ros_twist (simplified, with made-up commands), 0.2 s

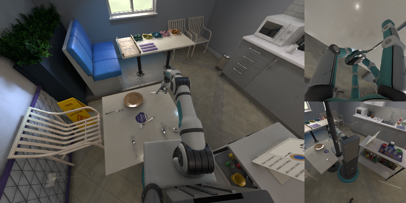R 771 -33 84, 0 0 -100, 100 -4 0, 38, tips 0 -27 147, 95 -31 142, 16 22 147, -15 21 146, -101 -33 140. Base. Head -5 54. Camera 17 180 947, 58 -5 -81, -9 -100 0

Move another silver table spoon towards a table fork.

twist: {linear: {x: 0.000, y: -0.001, z: 0.014}, angular: {x: 0.00, y: 0.00, z: 0.00}}
gripper: {position: 0.023}
thumb: {thumb_x: 0.000, thumb_y: 0.000, thumb_z: 0.000}
index: {index_x: -0.022, index_y: 0.005, index_z: 0.010}
middle: {middle_x: 0.000, middle_y: 0.000, middle_z: 0.000}
ring: {ring_x: 0.000, ring_y: 0.000, ring_z: 0.000}
little: {little_x: 0.000, little_y: 0.000, little_z: 0.000}
cmd_vel: {linear: {x: 0.000, y: 0.000}, angular: {z: 0.00}}
head: {pan: 0.00, tilt: 0.00}
